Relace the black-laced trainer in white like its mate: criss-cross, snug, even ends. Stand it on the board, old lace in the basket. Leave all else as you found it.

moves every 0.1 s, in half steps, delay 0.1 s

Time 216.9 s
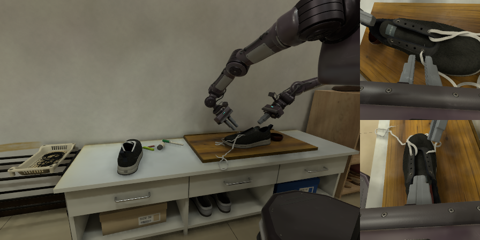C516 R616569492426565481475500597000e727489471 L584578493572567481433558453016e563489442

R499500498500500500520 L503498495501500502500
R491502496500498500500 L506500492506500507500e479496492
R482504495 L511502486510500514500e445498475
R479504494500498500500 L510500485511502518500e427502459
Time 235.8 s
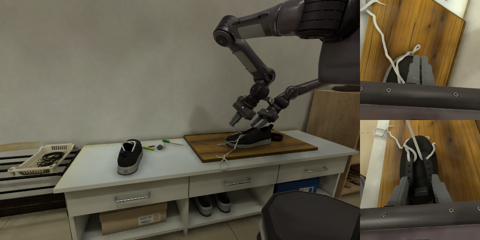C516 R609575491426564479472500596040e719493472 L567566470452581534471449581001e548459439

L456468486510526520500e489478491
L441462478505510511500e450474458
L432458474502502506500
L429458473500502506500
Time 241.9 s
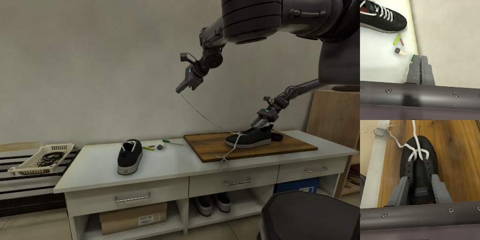C516 R609575491426564478472500596040e719493472 L497521446441563550504440580001e530477334

L483486486500498500500
L480484483
L483482484e510512491
L482482482
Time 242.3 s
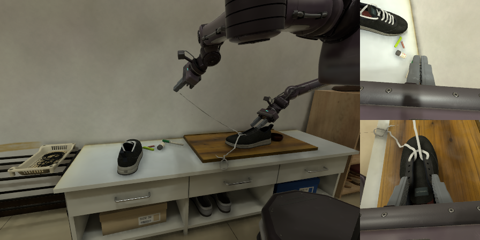C516 R609575491426564478472500596040e719493472 L493519443441563549503441580001e532478332

L483484484500498500500
L489490491
hold
L502498499
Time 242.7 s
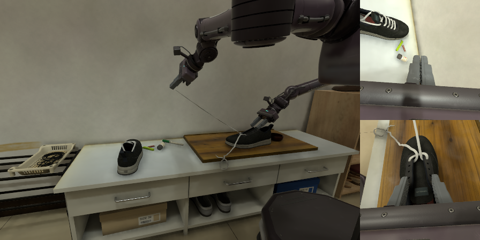C516 R609575491426564478472500596040e719493472 L490516441440564549503441580001e533479331

hold
hold
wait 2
L504498501
hold
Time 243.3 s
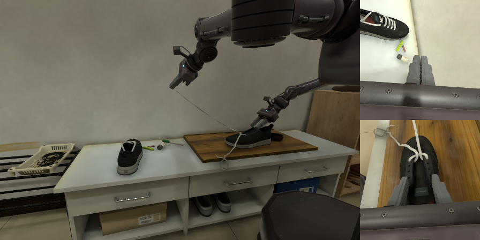C516 R609575491426564478472500596040e719493472 L490517441440564549503441580001e533479331

L502498499
hold
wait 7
L490540488504502486500
L479582477506504471500e526516474
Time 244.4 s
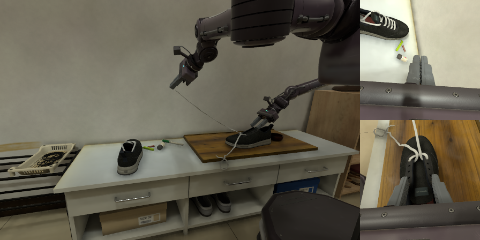C516 R609575491426564478472500596040e719493472 L490517441441564550502440580001e534479330

L475598472507504467500e522516481
L478596473507504467500e511512495
L479594473507504467500e502508501
L485590477506506469500e494504508
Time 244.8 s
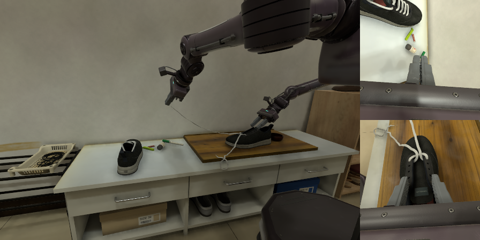C516 R609575491426564478472500596040e719493472 L484539435461574554489438577001e538482327

L511578488495520485500e486496515
R502504499 L538562503486538502500e480490518
R502490499499496498500 L558552512481548512500
R506476500499492498460 L570550517478552517500
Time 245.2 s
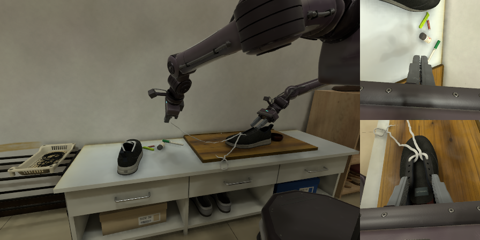C516 R609575491427564478472500596040e718492473 L488556434478580555500443582001e534480331

R529468506 L572546518478554519500
R552470514 L572546517478556519500e458458548
R541482511 L572546517480556518500e452448564
R514492504501498502500 L573548516480556518500e452452579
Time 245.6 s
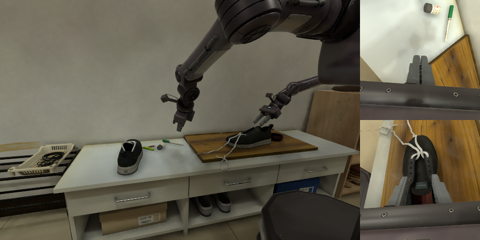C516 R617569493428565476469501595031e724488472 L504567438488587548543460581001e525471341

L570548517478554519500e456466586
L570548517478554519500e462486590
L570546517480554518500
L570546517480554518500
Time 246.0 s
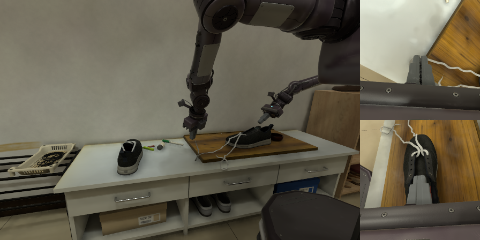C516 R617569493428564475468500595000e724488473 L519579442494593537578481560001e517466360

L564546519478554519500
L556550519480552518500e493524596
L534552523488532510500
L515552529495512504500
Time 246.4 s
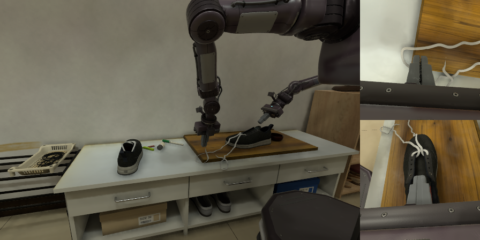C516 R617569493428564475468500595000e724488473 L532590447494596526596499527001e516471380

L498544536
L493538540
L488522545
L488506551
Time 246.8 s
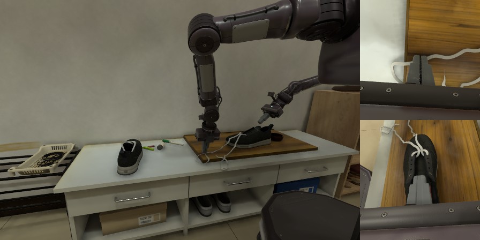C516 R617569493428564475468500595000e724488472 L532600455494597525597500525001e518476392

L487500554
R501500498 L486500550500500500512
L492500529
L498498515
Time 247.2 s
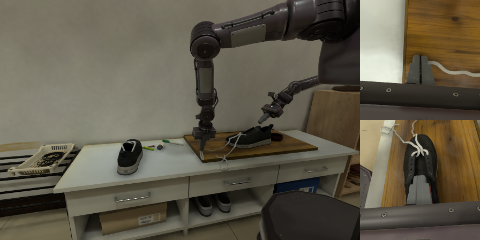C516 R617569493427564475468500595000e724488472 L529600466494597525597500525001e520478399

hold
hold
hold
hold
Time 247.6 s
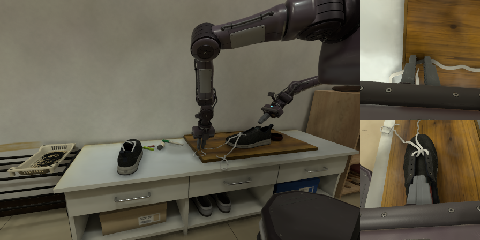C516 R617569493427564475468500595000e724488472 L529600467494597525597500525013e520478399

hold
hold
L505474488502498501500
L512452478507500502500
L527458463514500504500
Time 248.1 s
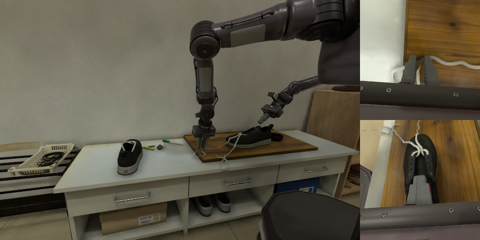C516 R617569493427564475468500595000e724488472 L530595464493596527597500525013e518475394

L539478447518500505503
L545488439520500505500
L547488438520500505500
L546486436520500505500
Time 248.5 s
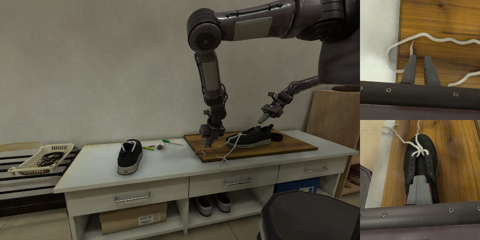C516 R617569493427564475468500595000e724488472 L539591452489591540597500525013e516473378

L545486439523500506504
L544488437523500506500
L541486442520500505500e504504465
L523490466e503506482
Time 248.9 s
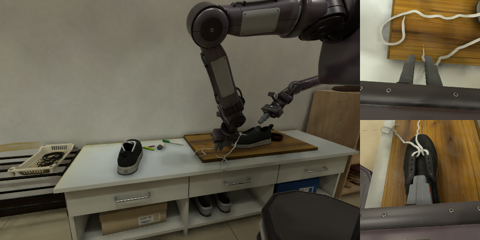C516 R617569493427564475468500595000e724488472 L548588438486583554597500525017e516473368

L507496490504500501500e501504496
hold
hold
L498516515510486505500
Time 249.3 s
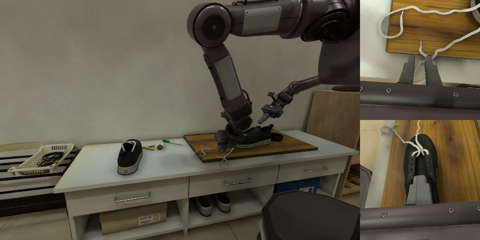C516 R617569493427564475468500595000e724488472 L549588437486582555597500525017e517473367

L494536531519472509500e509574560
L495544533521470508500
L495542526519472507500
L499530517512482505500
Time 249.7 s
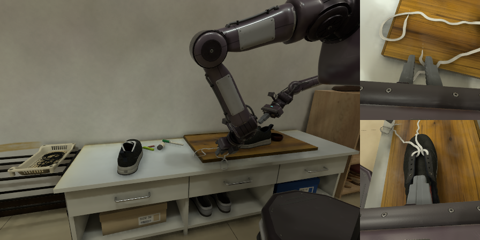C516 R617569493428564475468500595000e724488472 L548597444469572562589500545017e520490380

L502520506505492503497
hold
hold
hold
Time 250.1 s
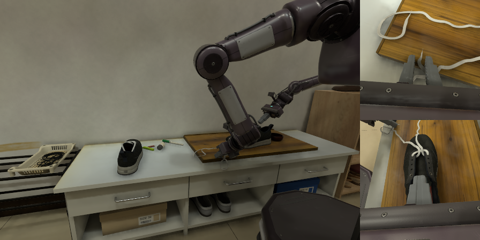C516 R617569493427564475468500595000e724488472 L548600444466571562588500548015e522494382

L499502498500502500497
hold
L499502498500500500497
hold
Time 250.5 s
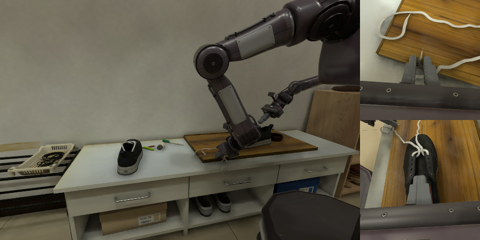C516 R617569493427564475468500595000e724488472 L548600444466570563588500548008e522493382

L502502499498500501497
hold
hold
hold
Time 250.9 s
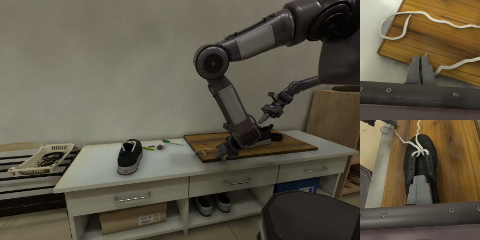C516 R617569493427564475468500595000e724488472 L548600444466570562588501548003e522494382

L502502499499502498497
hold
L499494498500500500500
L499470498
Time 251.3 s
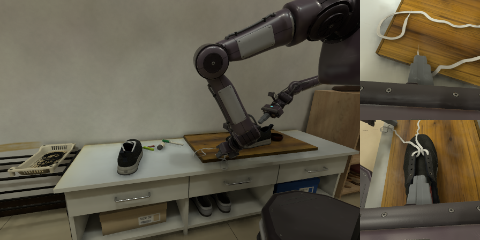C516 R617569493427564475468500595000e724488472 L548599444466571562588500548000e521493382

R502498501 L504446501499498498500
L516444506493494490500
L528454511487488479500
L533468513485484471500
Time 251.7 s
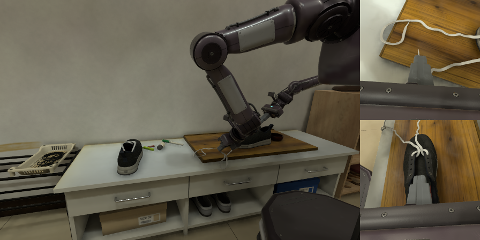C516 R617569493427564475468500595000e724488473 L551589446470576557585495552000e518484376

L537480514483484470500
L539484513483484470500
L541482513480480466500
L544482514477478463500
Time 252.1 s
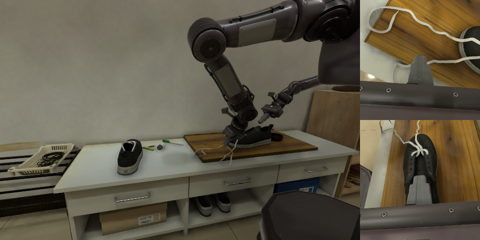C516 R617569493427564475468500595000e724488472 L559584449483589543575483564000e517481377

L546480516476478461500
L553478518474476455500e506506550
L558476520471472452500
L559474522469472453500
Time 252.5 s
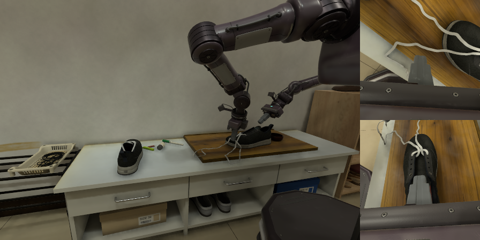C516 R617569493427564475468500595000e724488472 L571580454508597524554475581000e518482386

L553474526472470454500
L542474529473466458500
L531478528475460466500
L521482527478452473500
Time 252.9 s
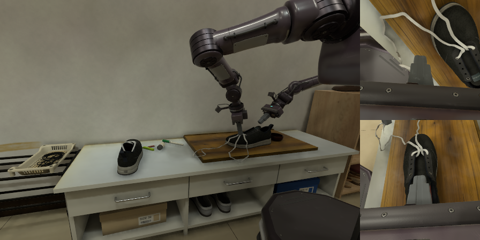C516 R617569493427564475468500595000e724488472 L580574460534594510523481596000e520484393

L514486525477448480500
L509488524478446481500
L508488527478446481500
L505488530478446481500
